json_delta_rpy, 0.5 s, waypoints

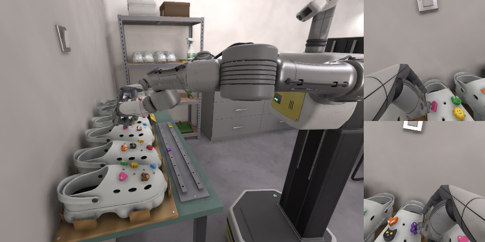R 861 -162 140, 27 48 -83, 92 12 37, 11, tips 16 33 133, 17 73 135, 7 47 80, -11 43 71. L 807 63 140, 46 -32 -83, -88 -31 -37, 11, tips 16 -33 133, 16 -73 136, 7 -47 80, -11 -43 71. Camera 586 733 430, -3 -92 -39, -100 3 -1

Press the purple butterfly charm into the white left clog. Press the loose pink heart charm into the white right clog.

{"right": {"position": {"x": 2.0, "y": 7.2, "z": -14.0}, "rotation": {"roll": 0.2, "pitch": 0.1, "yaw": 0.5}, "grip": 0.20, "thumb": {"thumb_x": -1.6, "thumb_y": -10.5, "thumb_z": 2.6}, "index": {"index_x": 0.0, "index_y": -0.9, "index_z": -0.1}, "middle": {"middle_x": 0.0, "middle_y": 0.1, "middle_z": -0.1}, "ring": {"ring_x": 0.0, "ring_y": 0.0, "ring_z": 0.1}}, "left": {"position": {"x": 5.7, "y": -3.5, "z": -14.3}, "rotation": {"roll": 0.1, "pitch": 0.0, "yaw": 0.2}, "grip": 0.17, "thumb": {"thumb_x": -0.7, "thumb_y": 6.8, "thumb_z": 1.3}, "index": {"index_x": 0.7, "index_y": -0.6, "index_z": 0.0}, "middle": {"middle_x": -0.4, "middle_y": 0.0, "middle_z": -0.2}, "ring": {"ring_x": 0.0, "ring_y": 0.0, "ring_z": 0.1}}}
